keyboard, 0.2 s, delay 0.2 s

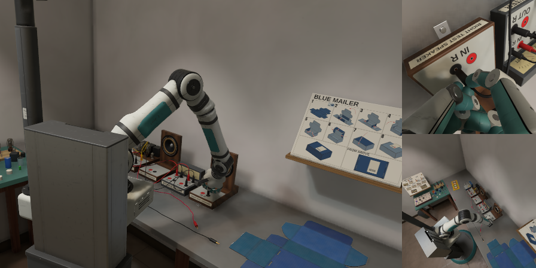R 105 702 1352, -15 80 58, 39 -49 78, 21, tips 0 24 109, 8 -4 143, -16 -18 82, -6 6 143, -16 -5 147. Base. Camera 787, 3 30 95, 100 -9 0

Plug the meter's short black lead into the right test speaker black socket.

> f7 s2 x1
